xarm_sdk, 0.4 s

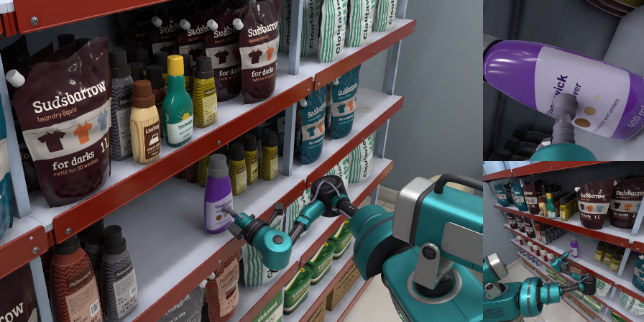R 398 -437 1120, 57 -80 20, -31 -43 -85, 40. Camera 583 719 1859, -17 -87 -46, -98 19 1
arm.set_servo_cartesian([397.9, -436.8, 1120.3, -76.6, -29.4, -151.4])
arm.set_gripper_position(850)

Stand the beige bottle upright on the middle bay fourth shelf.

arm.set_servo_cartesian([390.6, -393.8, 1145.2, -77.2, -29.2, -145.9])
